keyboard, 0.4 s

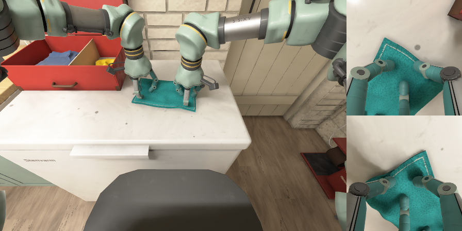R 53 374 432, 0 98 18, -94 6 -33, 35, tips 0 -25 147, 22 13 147, -22 13 147. L -117 377 468, 4 100 3, -77 1 64, 38, tips 0 27 147, 24 -13 147, -23 -14 147. Base. Head 0 48. Camera 400, 0 75 66, 100 0 0

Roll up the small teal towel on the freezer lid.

R> f3 s1 thumb 0 0 -1 L> d1 f3 x1 index -1 -1 0
